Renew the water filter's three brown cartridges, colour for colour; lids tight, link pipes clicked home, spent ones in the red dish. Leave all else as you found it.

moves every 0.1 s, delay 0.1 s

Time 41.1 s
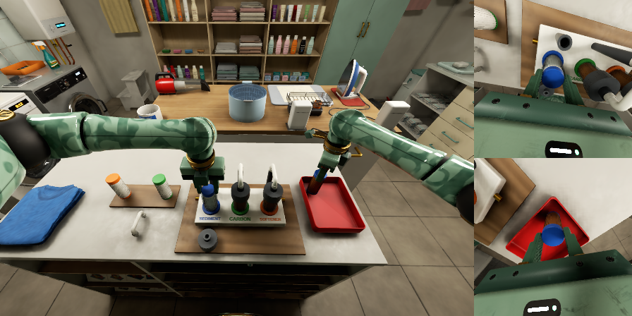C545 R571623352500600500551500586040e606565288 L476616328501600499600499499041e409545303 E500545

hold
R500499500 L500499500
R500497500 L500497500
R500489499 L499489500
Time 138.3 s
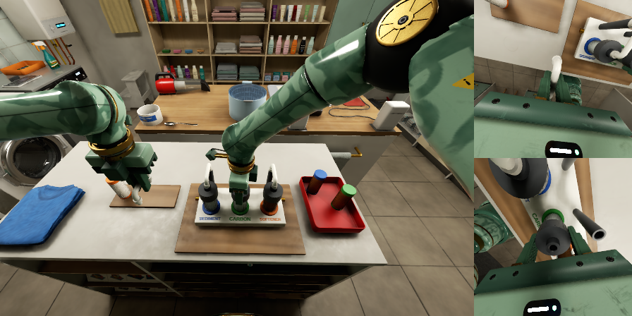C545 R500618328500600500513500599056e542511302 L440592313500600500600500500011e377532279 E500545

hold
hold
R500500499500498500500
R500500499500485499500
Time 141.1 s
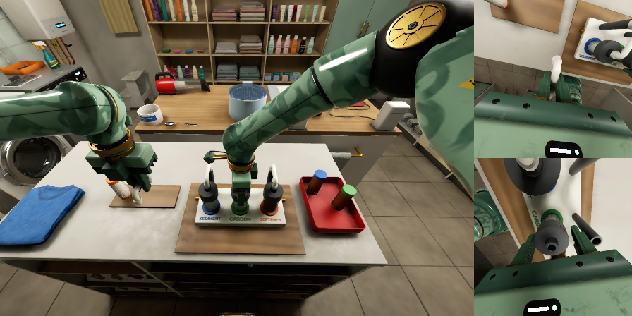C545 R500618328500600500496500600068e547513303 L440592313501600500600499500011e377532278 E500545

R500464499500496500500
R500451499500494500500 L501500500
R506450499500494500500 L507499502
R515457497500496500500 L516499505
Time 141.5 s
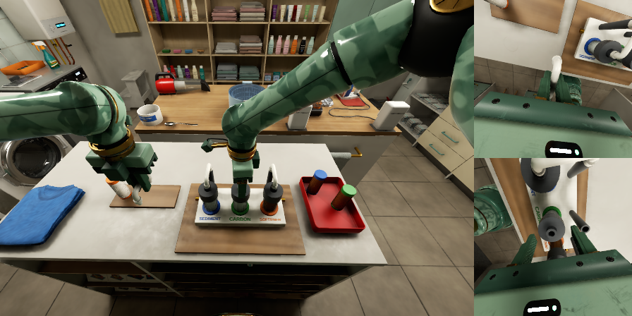C545 R500604328500600501491499600068e551505301 L441592313501600500600499500011e377532279 E500545

R533473496 L532499512
R549489494499501500500 L546499519
R561498492499502500500 L555499522
R564500491499503500500 L558499523
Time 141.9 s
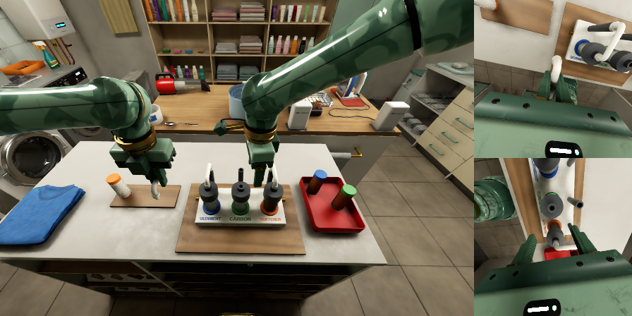C545 R512593327499600501488499599068e564497296 L452592318500600500600500500011e387530289 E500545

R565500490499503500500 L558499523
R564500490500503499500 L557498523
R564500490500503499500e560510477 L558499523
R564500491499503499500e570526474 L557501522
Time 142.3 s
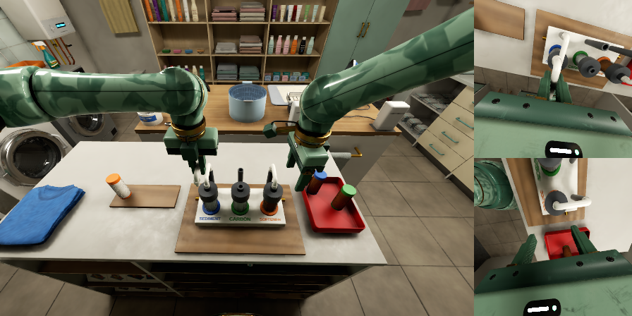C545 R539592324499600501492499600068e586494289 L476592328499600499600501500011e409529302 E500545

R566501491499503499500e572539469 L551512517
R566501491499503499500e567545463 L541523510500500499500
R562501490499503499500e556545460 L526525504
R558501491500503499500e544543460 L515520501
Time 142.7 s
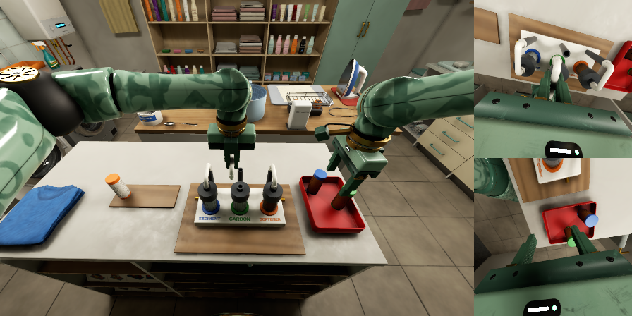C545 R565592321499600500496500600068e615508276 L496596335499600499600501500011e430532308 E500545

R546501493500503499500e530533467 L506512500
R532501495e516523480
R516500497e508512489
R506500499e503505496
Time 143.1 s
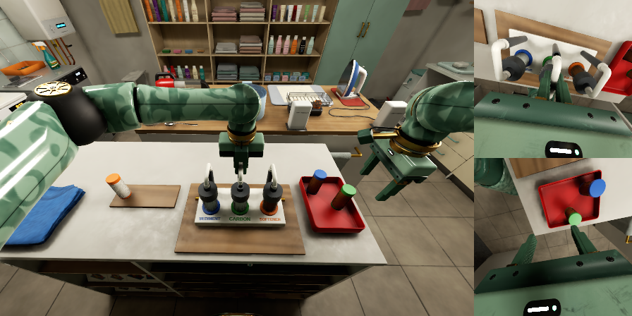C545 R584592319499600501500499600068e629523262 L500602336500600500600500500011e434537309 E500545

hold
hold
L501504500
L501508501
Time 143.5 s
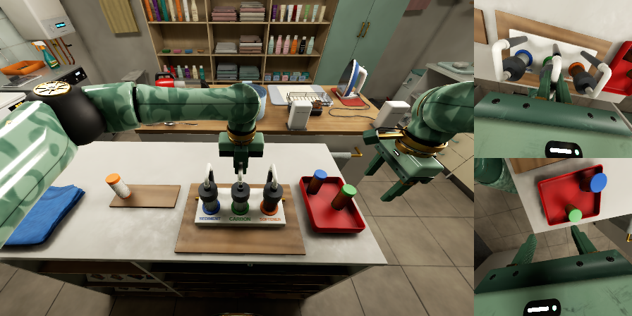C545 R586592318499600501500499600068e630524261 L500602336500600500600500500011e434536309 E500545

L500510500
L500509500
hold
hold
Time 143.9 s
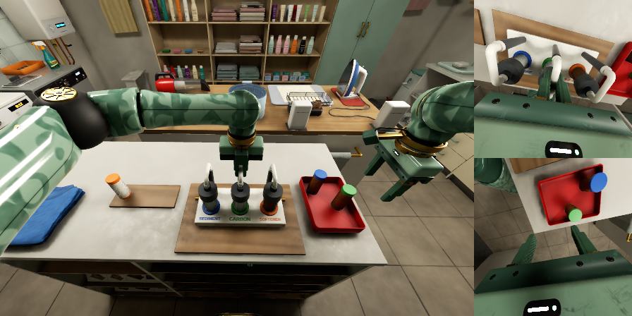C545 R586592318499600500500500600068e630524261 L501606336500600500600500500011e435539309 E500545

hold
L499504500
L499508500
L499510499
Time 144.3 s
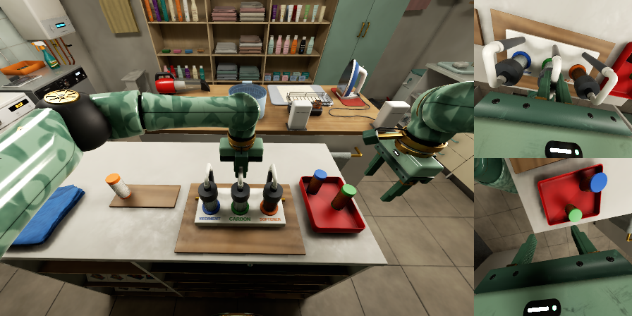C545 R586592318499600500500500600068e630524261 L501607336500600499600500500011e435540309 E500545

L500510500
L500511500500500500500
L499510500
L499507500
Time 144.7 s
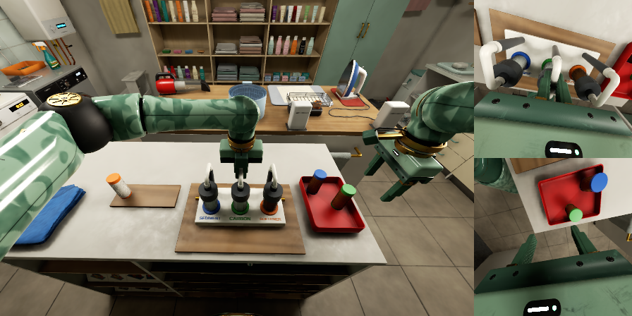C544 R586592319499600501500499600068e630524262 L501608337501600500600499500011e435541310 E500545

L500503500
L500500500
L500497500
hold
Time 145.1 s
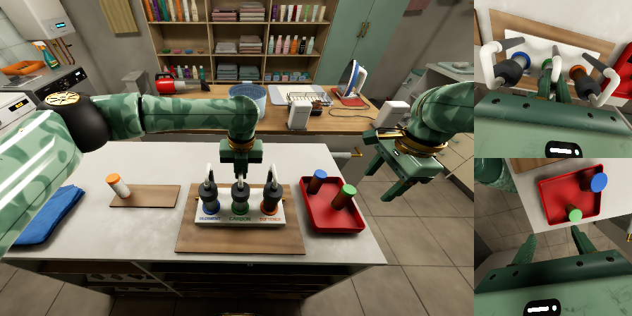C545 R586592318499600500500500600068e630524261 L501608336501600500600499500011e435540309 E500545

hold
hold
L500498500
L500499500500500500523
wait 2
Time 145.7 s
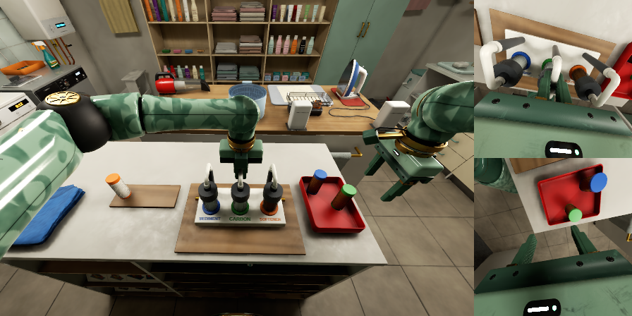C545 R586592318499600501500499600068e630524261 L501608336501600500600499500022e435540309 E500545

hold
L500499499
L500492499
L500483499
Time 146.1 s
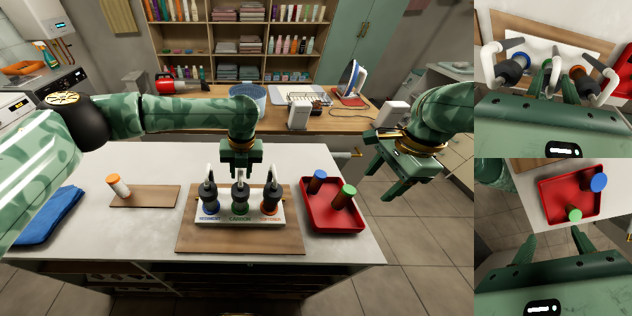C545 R586592318499600500500500600068e630524261 L501607336501600500600499500034e435540309 E500545

L501472500
L505468499
L518477499
L532490498
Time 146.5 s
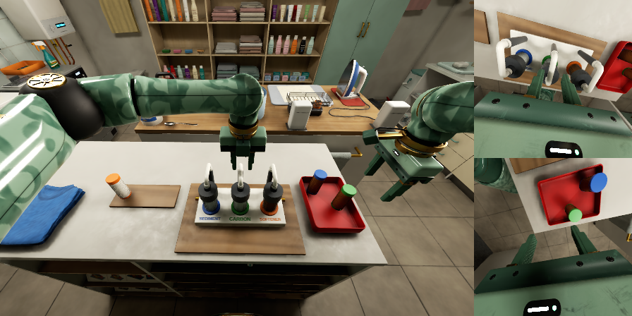C545 R586592318499600500500500600068e630524261 L502596336501600500600499500034e435534309 E500545

L545498498
L550501498
L542502498
L527501498
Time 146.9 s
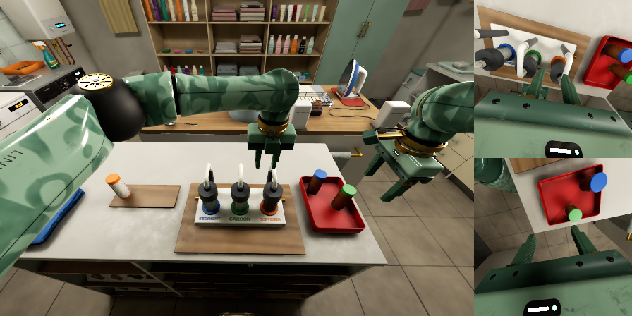C545 R586592318499600500500500600068e629524261 L520595336500600500600500500034e452533307 E500545

L512500499
hold
hold
hold
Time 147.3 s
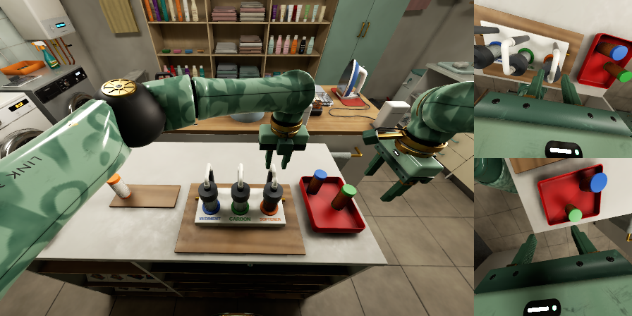C545 R586592318499600500500500600068e630524261 L525596336500600500600500500034e460534306 E500545

L500506500
L500512501
L500520501
L500524500
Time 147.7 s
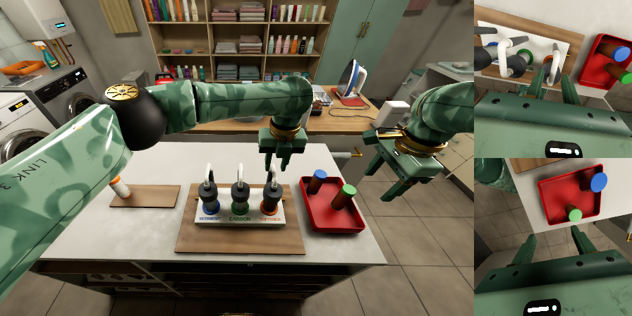C545 R586592318499600500500500600068e630524261 L525599336500600500600500500034e460536306 E500545

L500522499
L500516500
L499508500
L499502499500500500466
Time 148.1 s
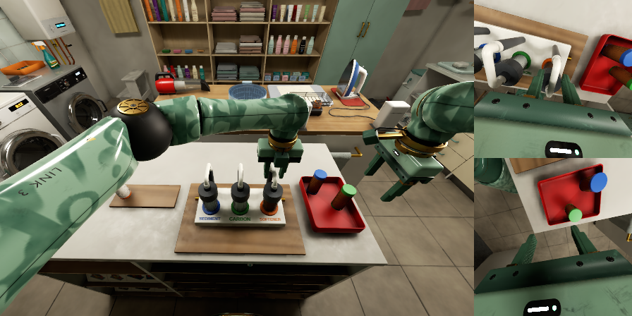C545 R586592318499600500500500600068e630524261 L526607336500600500600500500034e461541306 E500545

hold
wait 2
L500498500
L500492500
L500482500
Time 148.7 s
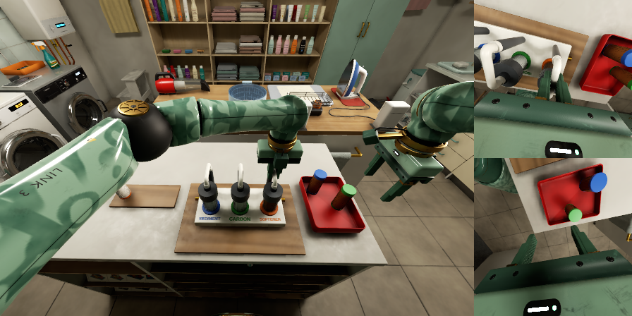C545 R586592318499600500500500600068e630524261 L525608336500600500600500500011e461542306 E500545

L499467499
R498500499 L497458499
R490500501500498500500 L487463496
R480500504500496500500 L474475493
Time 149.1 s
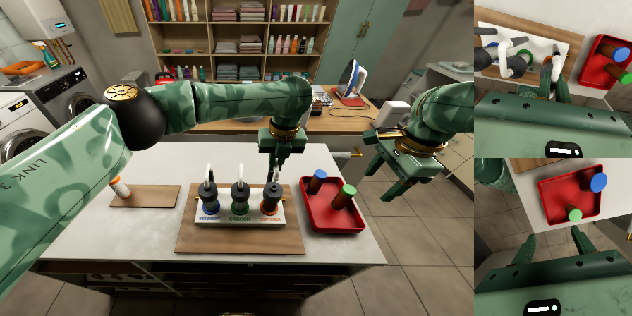C545 R586592318499600500500500600068e629524261 L525596336501600501600499500011e459535306 E500545

R462501507500494500500 L455489489
R447502510500491500500 L442498486
R438503511500489500500 L435502484
R435503511501488500500 L433504483
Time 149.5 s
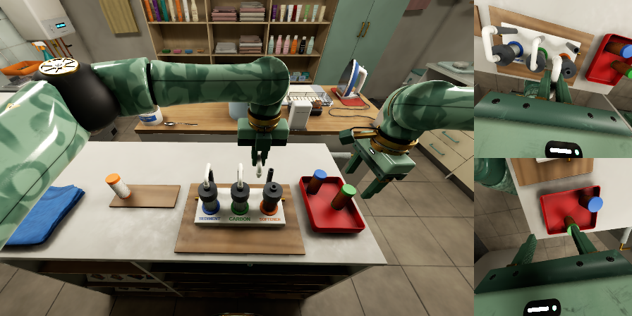C545 R572593321500600500491500600068e622519272 L509589332501600501600499500011e440528308 E500545

R436504511501488500500 L434504483
R437504511500488501500 L435503483
R437503511500489501500 L434503483
R440502511501489501500 L434505482
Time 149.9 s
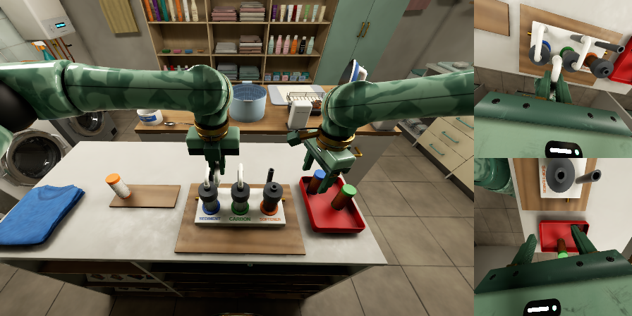C545 R545595325500600500474500597068e604516290 L482591325501600501600499500011e413527304 E500545

R454502508501492501500 L438511483e446512471
R470501505501495501500 L444518485e452519470
R486500503 L453529487
R496500501500499501500 L462539490500500501500
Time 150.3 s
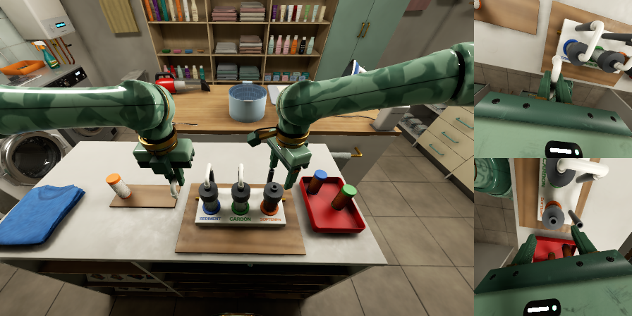C545 R526596328500600500463500593068e588516300 L457595318501600500600499500011e390532291 E500545

L469549492
L476552494
L483543495
L489529497
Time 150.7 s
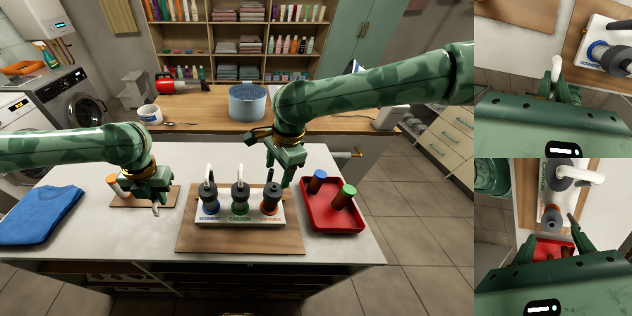C545 R525596329499600500462500592068e587516300 L444613314501600500600499500011e380544283 E500545

L495514498
hold
hold
hold
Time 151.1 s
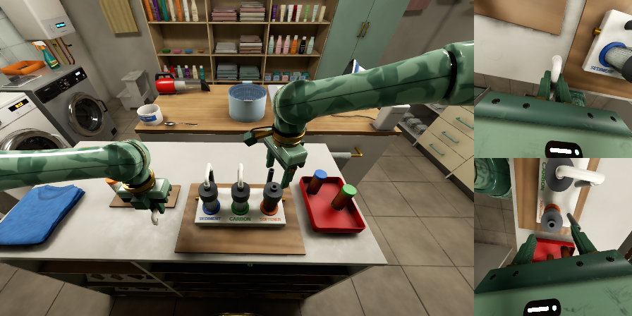C545 R525596329499600500462500592068e587516300 L441621314501600500600499500011e379548281 E500545

R500505499500507500500 L500506500
R501512498500516500500 L500515500
R499521496500524500500e482487502 L500528500
R499528496500529500500e459464499 L500537500
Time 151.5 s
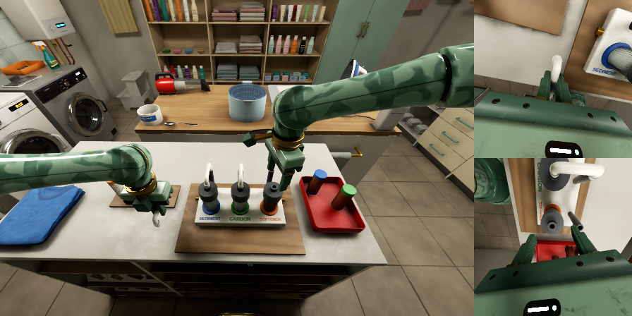C545 R525600328499600500476500597068e587517301 L441626314501600500600499500011e379549281 E500545

R500532499501523500500e455469500 L499540500
R502533502501512500500e468492504 L499536499
R502529500 L501526500
R502521500 L502516500
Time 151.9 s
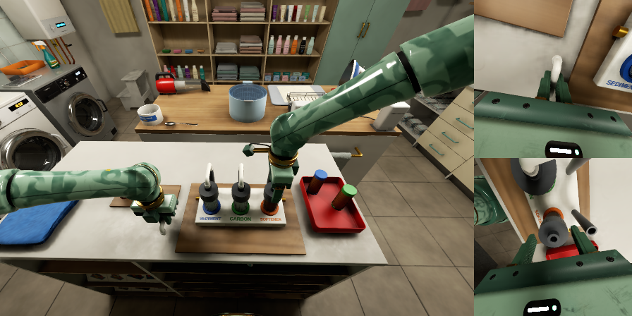C545 R525614328500600500503500600068e572508301 L441641314501600500600499499011e382557282 E500545

R500511499 L501507499
R499504499501500500460 L500502499500500500523
R499500499501500500460
R500499499500500500490
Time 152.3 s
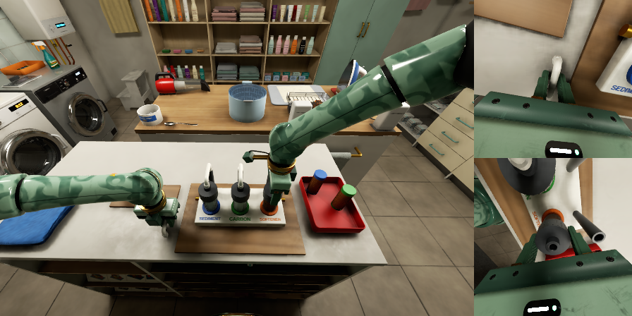C545 R525618328500600500503500600057e569511303 L441644314501600500600499499033e383560282 E500545

R500499499500500500490
R500499499500499500490
R500499499500487500500 L500492499
R500499499500470500500 L500481500
R500499499500454500500 L500464500
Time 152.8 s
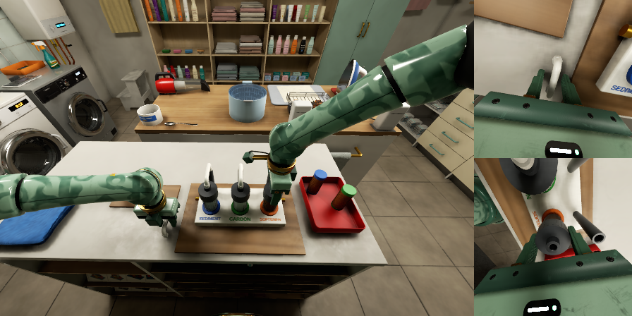C545 R525618328500600500497500600057e570512303 L441643314501600500600499499034e383559282 E500545

R500500498500444500500e529530503 L500449499
R500500499500441500500e531534502 L497443501
R500500499500440500500 L492445504500500501506
R500500498499439500500 L479458511
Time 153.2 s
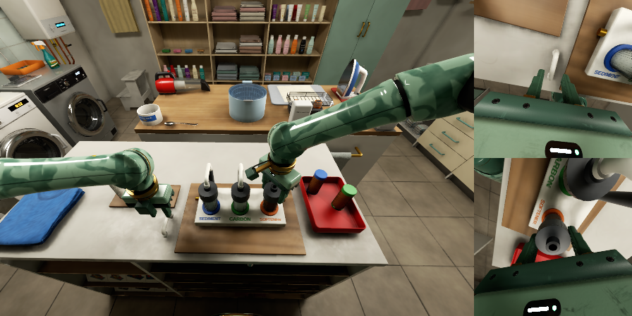C545 R525617328500600501429499571057e580521304 L440625314501600500600499499034e379550280 E500545

R500500498499439500500 L465473519499499500509
R501500498500439499500 L453486527
R501500498500439499500 L446493531499500500506
R501500498500439499500 L444496532
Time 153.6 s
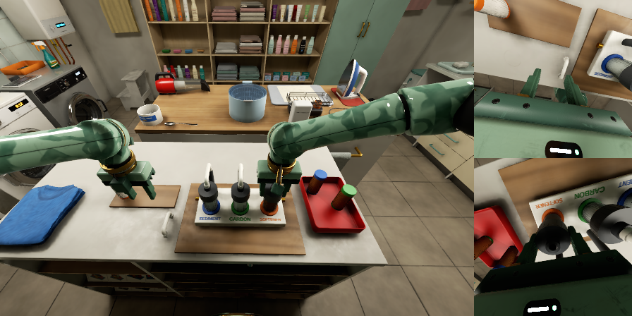C545 R525618328499600501401499490057e585529304 L427612322501600500600499500047e374543275 E500545

R501500498500439499500 L444497532500500501506
R501500498500440499500 L446497531
R502500498500439499500 L447497530500500501503
R502500498500438499500 L458498524
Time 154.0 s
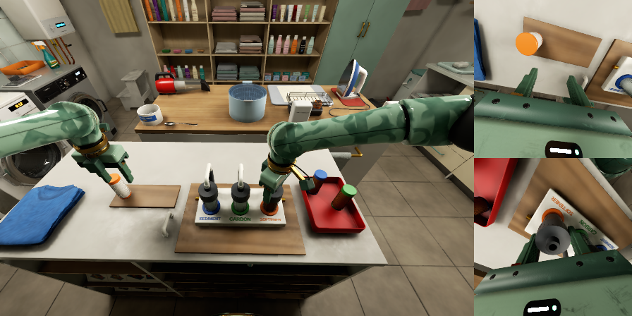C545 R525617328499600500444500417057e588535303 L404611336501600499600499500059e372544272 E500545

R502500499500439499500 L472498516
R502500499500438499500 L486498508
R502500499501438499500
R502500499501439499500 L500500500501500500500
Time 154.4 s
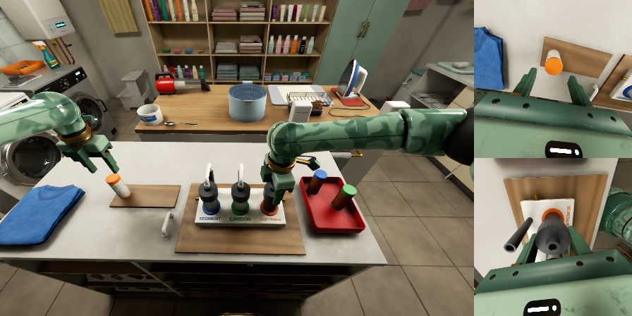C545 R525617328499600500530500405057e590541303 L391610343501600499600499500062e374544274 E500545

R502500499501440499500
R502501499500439500500
R501501499500439500500
R501501499500439500500
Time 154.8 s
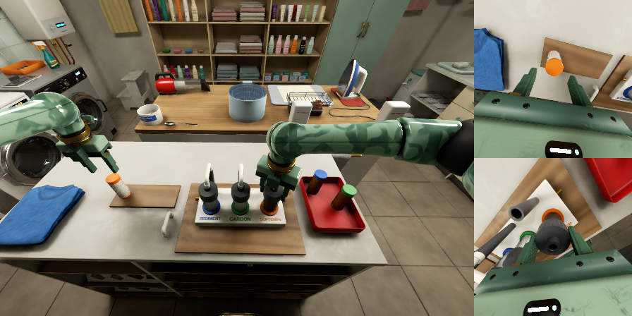C545 R525617328499600500593501463057e592546302 L391611343501600500600499500062e374544274 E500545

R501501499500439500500
R501501499500439500500e502508498
R501501499500439500500
R501501499500439499500
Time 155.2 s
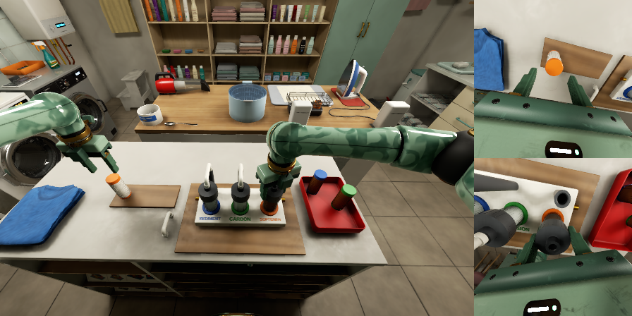C545 R525617328499600500588500548057e592551301 L391611343501600500600499500062e373544274 E500545

R501501499500439499500
R501501499500445499500
R501501499500453499500
R501501498500470500500
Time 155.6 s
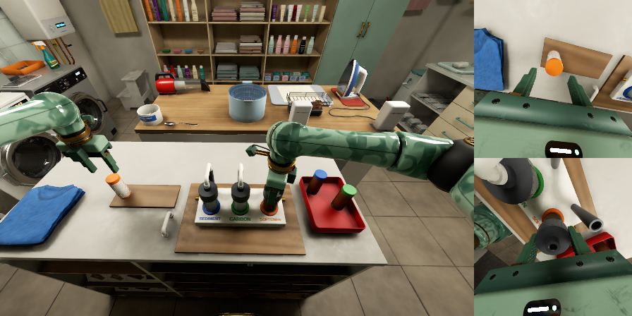C545 R525617328499600500522500598057e592555300 L391611343501600500600499500062e373544274 E500545

hold
hold
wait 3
L502499499
hold
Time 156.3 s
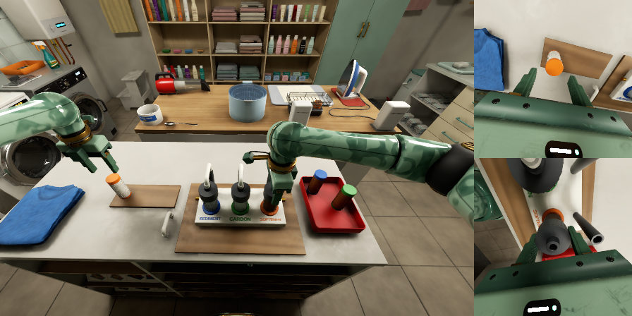C545 R525617328499600501495499600057e593557300 L391611343501600500600499500062e374544274 E500545

hold
hold
R500501498500500499511
hold
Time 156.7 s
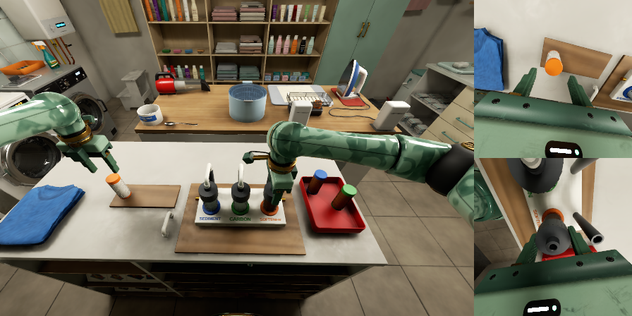C545 R525617328499600500495500600062e593557300 L391611343501600500600499500062e374544274 E500545

hold
hold
R500500500500506501500
R500500500500521501500
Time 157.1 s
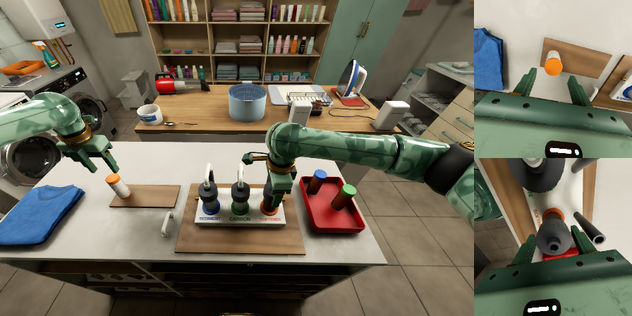C545 R525617328500600500496500600068e592556300 L391611343501600500600499500062e373544274 E500545

R500500499500537500500
R500499499500549500500
R500499500500556500500
R501499500500559500500
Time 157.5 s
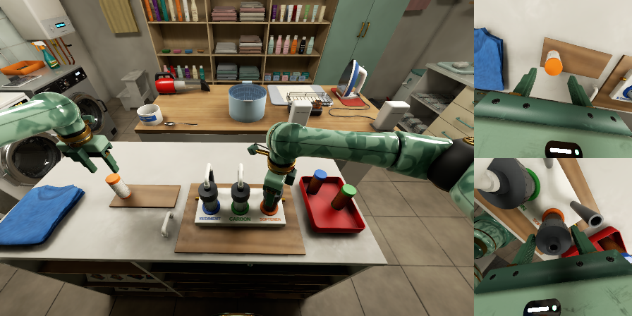C545 R525617328499600500550500587068e592554301 L391611343501600500600499500062e373544274 E500545

R500499500501560500500
R500499499501559500500
R500500499500559500500
R500500499500560500500
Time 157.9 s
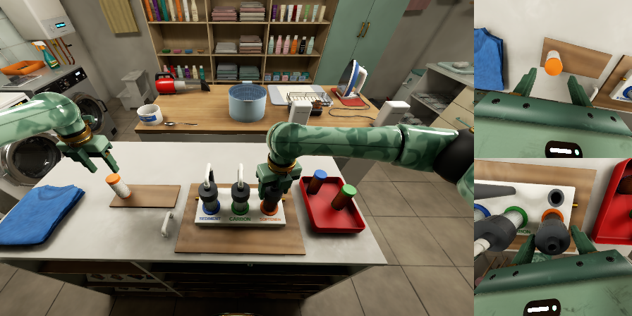C545 R525617328500600501598500518068e592550301 L391611343501600500600499500062e373544274 E500545

R500499500500560500500
R500499500500559500500e496485503
R500499500500559500500
R500499500500559500500
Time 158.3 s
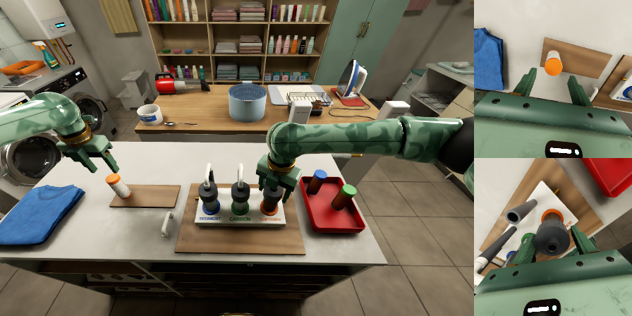C545 R525617328500600500578500437068e591545302 L391611343501600500600499500062e373544274 E500545

R500499499500560500500
R501500499500560500500
R500499500501560500500
R500499500501559500500
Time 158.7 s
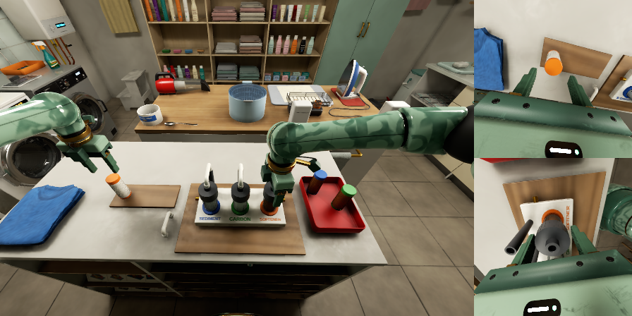C545 R525617328500600500502500400068e590540303 L391611343501600500600499500062e373544274 E500545

R500499500500559500500
R500500499500559501500
R500500499500559501500e494484501
R500499499500560500500
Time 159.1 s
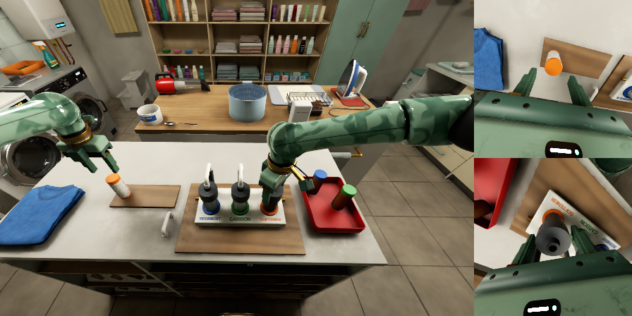C545 R525617328499600501426500433068e588535304 L391611343501600500600499500062e373544274 E500545

R500498500500560500500
R500499500500559500500
R501500500500559500500
R500500499500559501500
